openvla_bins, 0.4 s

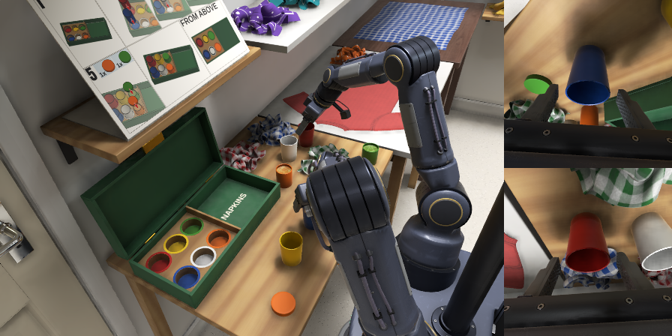R 183 -147 1296, -32 53 78, -56 56 -61, 76. L 160 95 1007, -6 40 91, -96 23 -16, 79. Base. Camera 802, -8 -77 -64

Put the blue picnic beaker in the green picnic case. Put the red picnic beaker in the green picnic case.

127 135 136 128 128 128 176 128 133 136 128 128 128 173 128 128 128
